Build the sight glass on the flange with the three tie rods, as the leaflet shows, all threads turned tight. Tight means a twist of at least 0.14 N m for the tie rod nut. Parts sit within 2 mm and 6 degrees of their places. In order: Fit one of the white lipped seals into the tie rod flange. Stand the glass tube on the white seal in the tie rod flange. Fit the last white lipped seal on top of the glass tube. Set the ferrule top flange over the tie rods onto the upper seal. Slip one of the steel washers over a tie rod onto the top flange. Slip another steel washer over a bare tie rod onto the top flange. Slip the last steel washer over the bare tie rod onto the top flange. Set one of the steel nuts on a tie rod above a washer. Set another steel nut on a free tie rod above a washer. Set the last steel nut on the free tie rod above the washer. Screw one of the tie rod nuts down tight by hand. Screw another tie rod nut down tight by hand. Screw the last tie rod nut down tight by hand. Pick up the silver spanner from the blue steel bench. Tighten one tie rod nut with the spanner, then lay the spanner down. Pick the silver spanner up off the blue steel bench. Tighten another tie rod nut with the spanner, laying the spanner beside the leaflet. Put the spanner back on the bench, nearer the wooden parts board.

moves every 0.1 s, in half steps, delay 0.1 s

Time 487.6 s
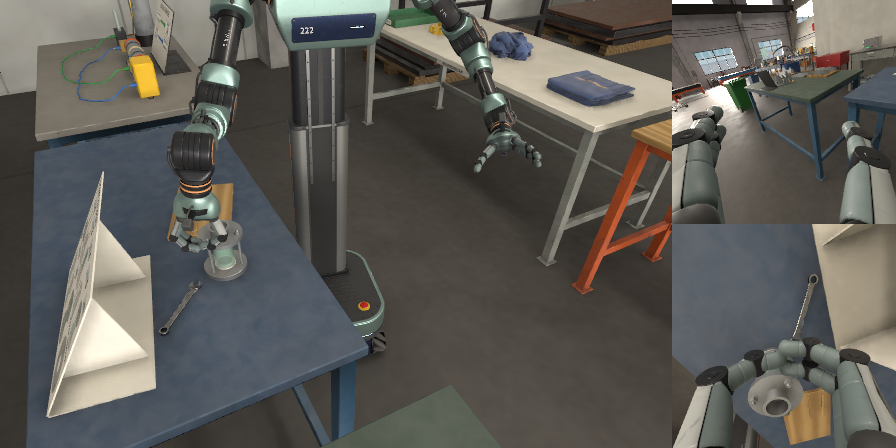C537 R429656444488599498401487495000t500493629i512504629m488503629e428608524 L613648522484507402406528518126t500575645i512426647m488426647e605602645

B516512500
Rt500506496i500496498m500496498 B529522500
Rt500512491i500490494m500490494 B538529500
Rt500516487i500487491m500487491 B544533501
Rt500511492i500491494m500491494 B544534501
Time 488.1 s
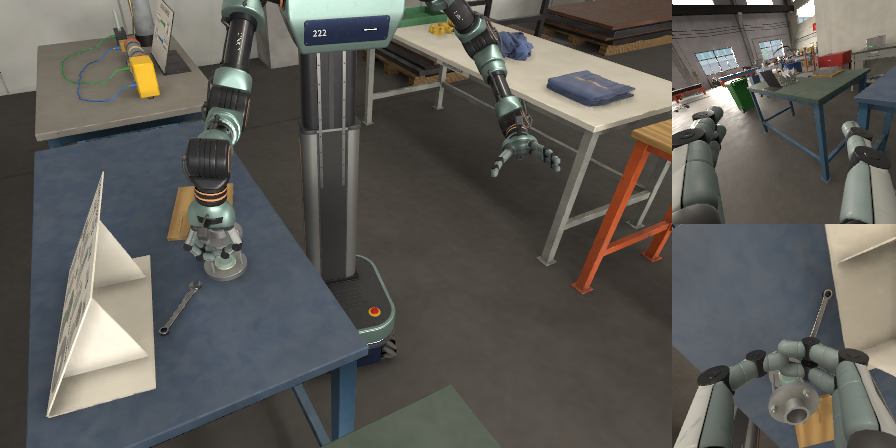C537 R441656435488599498401488495000t500497626i512502628m488502628e439608516 L625647512484507402406529518126t500575645i512426647m488426647e615602637

Rt500505497i500495498m500496498 B538529501
Rt500501500i500499500m500499500 B531524500
Rt500497501i500502501m500502501 B518513500
Rt500496502i500504502m500504502
Ri500503501
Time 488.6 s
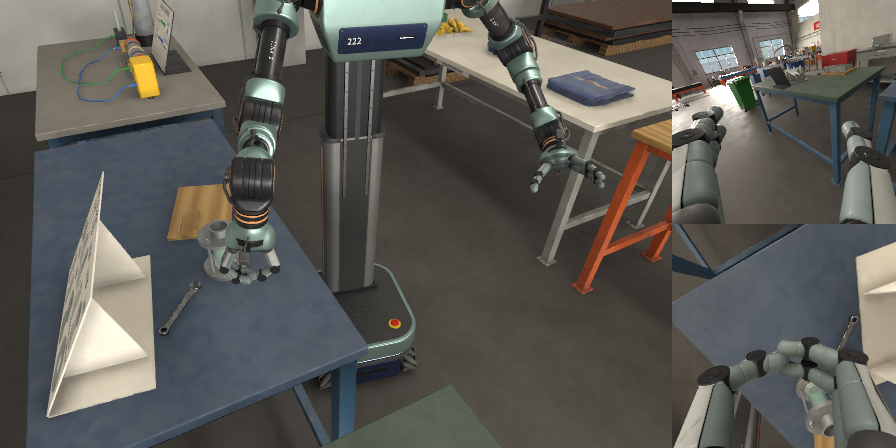C537 R459656421487599498401487495000t500496627i512502629m488502629e456609502 L643649499484507402406528518126t500575645i512426647m488426647e634601623

hold
hold
Rt500505497i500496498m500496498
Rt500512491i500490493m500489493
Rt500517487i500485490m500485490
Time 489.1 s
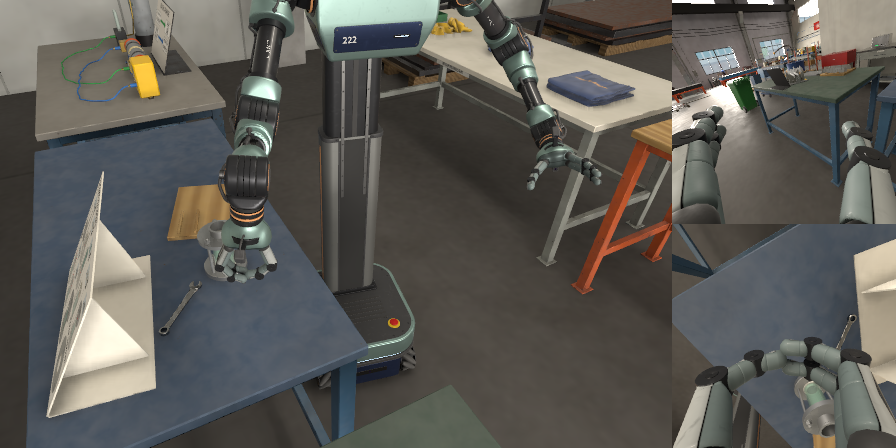C537 R458656422488599498401488495000t500495627i512504629m488504630e457608502 L641648500484507402406528518126t500575645i512426647m488426647e633602623

Rt500512491i500489493m500489493
Rt500506496i500494497m500494497
Rt500502499i500498499m500498499
R490508505t500500499i500500499m500500499
R469534514502504496500t500493501i500507501m500507501
